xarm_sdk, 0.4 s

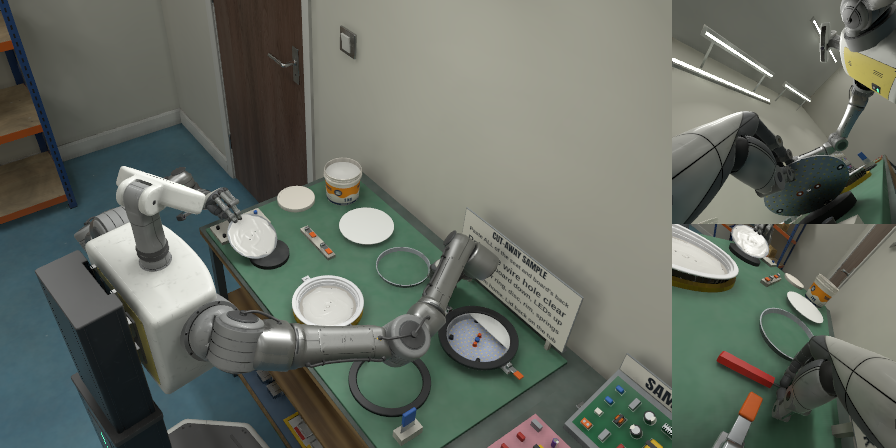R 762 -219 16, 0 0 -100, 14 99 0, 0, tips 18 42 122, 19 61 124, 7 47 78, -11 44 70. L 451 349 99, 18 -94 -29, -6 29 -96, 0, tips 17 -40 133, 25 -52 135, 7 -52 134, -11 -47 60. Base. Camera -292 -988 1402, 49 57 -66, 76 -65 0
right.set_servo_cartesian([762.3, -218.6, 16.4, -179.8, -0.1, 172.1])
right.set_gripper_position(0)
right.move_thumb(18.3, 42.3, 122.4)
right.move_index(19.2, 61.1, 123.9)
right.move_middle(7.0, 46.9, 78.4)
right.move_ring(-10.6, 43.8, 70.5)
left.set_servo_cartesian([451.5, 349.2, 99.0, -107.0, -0.4, -169.2])
left.set_gripper_position(0)
left.move_thumb(16.9, -40.1, 133.2)
left.move_index(25.5, -51.9, 134.7)
left.move_middle(6.9, -52.0, 134.2)
left.move_ring(-10.7, -47.0, 60.1)
base.move(0.0, 0.0, 0.0)

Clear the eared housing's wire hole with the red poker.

right.set_servo_cartesian([762.3, -218.7, 16.3, -179.8, -0.1, 172.1])
right.set_gripper_position(73)
right.move_thumb(17.2, 32.8, 122.4)
right.move_index(18.3, 69.5, 123.8)
right.move_middle(7.0, 46.8, 79.7)
right.move_ring(-10.6, 43.8, 71.5)
left.set_servo_cartesian([451.5, 349.0, 99.2, -107.1, -0.3, -169.2])
left.move_thumb(14.9, -85.1, 106.3)
left.move_index(17.7, -29.7, 121.8)
left.move_middle(3.8, -34.5, 122.9)
left.move_ring(-10.7, -47.1, 60.1)
base.move(0.1, -0.1, 0.0)
